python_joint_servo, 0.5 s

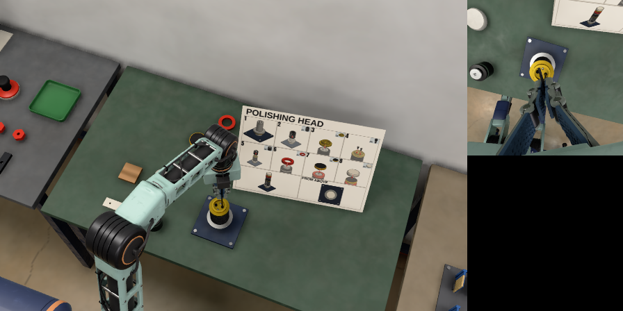R joints -12 16 -34 98 10 69 134, 467 -128 222, -1 0 -100, 36 -93 0, 3. Torso joints 304. Base. Camera -153 -289 1614, 47 10 -88, 20 -98 0
arm.servo_j([-0.208, 0.284, -0.597, 1.707, 0.170, 1.209, 2.337])
arm.gripper.move(0.003)
torso.move(0.304)
base.move(0.000, 0.000, 0.000)

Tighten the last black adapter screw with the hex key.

arm.servo_j([-0.227, 0.271, -0.619, 1.670, 0.163, 1.259, 2.473])
arm.gripper.move(0.000)
